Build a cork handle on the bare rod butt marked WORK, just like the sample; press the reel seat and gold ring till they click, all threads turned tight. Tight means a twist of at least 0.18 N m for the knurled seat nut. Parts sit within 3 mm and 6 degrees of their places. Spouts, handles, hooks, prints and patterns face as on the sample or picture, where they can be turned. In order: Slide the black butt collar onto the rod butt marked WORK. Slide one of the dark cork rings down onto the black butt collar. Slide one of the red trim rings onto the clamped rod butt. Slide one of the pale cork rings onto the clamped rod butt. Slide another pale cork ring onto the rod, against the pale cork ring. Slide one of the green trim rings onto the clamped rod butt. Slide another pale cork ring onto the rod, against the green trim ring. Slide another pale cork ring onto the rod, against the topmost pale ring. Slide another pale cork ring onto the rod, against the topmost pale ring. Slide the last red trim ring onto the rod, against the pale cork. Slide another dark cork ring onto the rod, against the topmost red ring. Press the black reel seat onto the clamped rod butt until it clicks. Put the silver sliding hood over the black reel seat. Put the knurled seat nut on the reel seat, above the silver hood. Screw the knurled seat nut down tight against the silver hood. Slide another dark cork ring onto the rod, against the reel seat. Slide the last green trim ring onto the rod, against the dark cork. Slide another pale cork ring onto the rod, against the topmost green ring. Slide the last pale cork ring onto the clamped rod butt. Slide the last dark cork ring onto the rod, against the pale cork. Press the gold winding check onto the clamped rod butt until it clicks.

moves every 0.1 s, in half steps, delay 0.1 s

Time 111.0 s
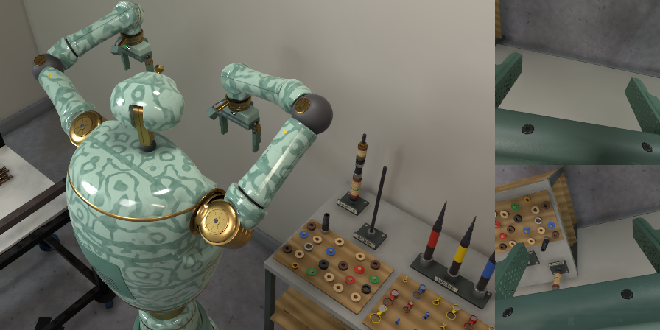C544 R492771553500600501423500564110e537703498 L407770630500600499423501564110e349740594

B501487534
B501489528
B501492523
B501494516
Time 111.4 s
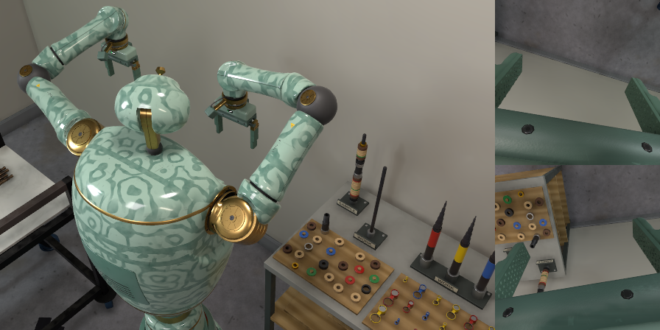C544 R490771555500600501417499556110e539703504 L399770624500600499418501557110e344740583

B500496510
hold
hold
hold
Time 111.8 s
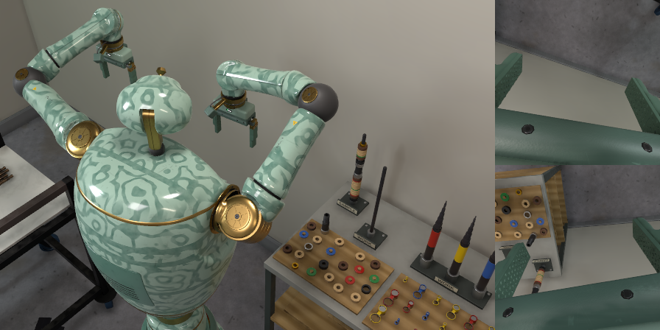C544 R490771555500600501416499555110e540703505 L397770623500600499417501555110e343740581

hold
hold
hold
hold
R506504500500496498500
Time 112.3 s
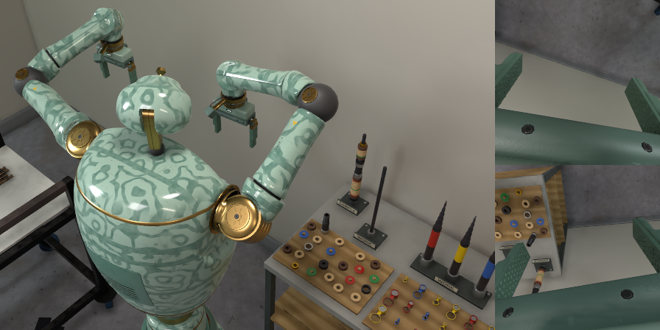C544 R490771555500600501416499555110e540703505 L397770623500600499417501555110e343740581

R518516500500488496500
R534530500498476494500e524530506
R550544499498464490500e534548510
R566560499496452484500e540560509
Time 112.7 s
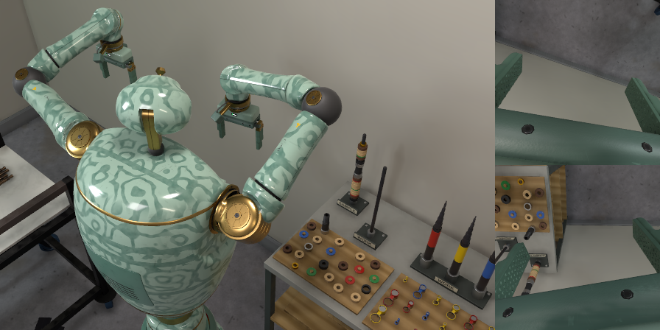C544 R497778555505600500408504540110e545709506 L397770623500600499417501555110e343740581

R576574499494442480500e544572507
R584586495492434478500e550590503
R592596491490428476500e552602495
R596602485486422474500e550612485 Le500500500
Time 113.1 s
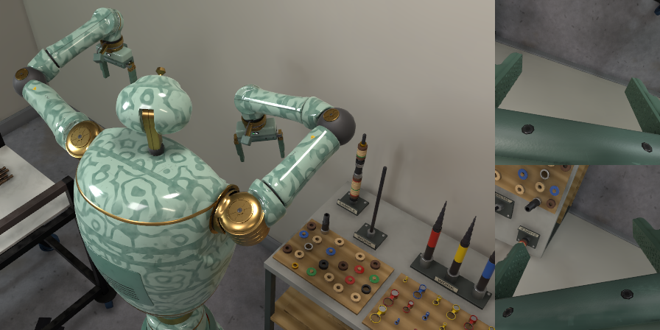C544 R515796555521598500403521491110e555728507 L397770623501600499417501555110e343740581

R594606477484418470500e546622475
R588608467480418468500e539622463
R581602459476420466500e531618454
R573594451474422464500e523614444
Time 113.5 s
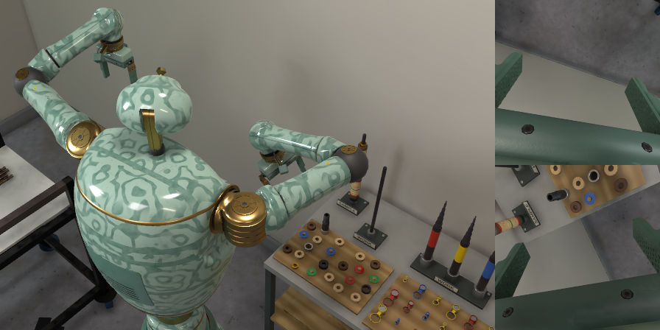C544 R535819548542591504433534434110e564754499 L397770623500600499417501555110e343740581

R565584443471426462500e515608436
R557570439467432462500e509594430
R547556437468438464500e503582428
R535544438470446466500e499568432
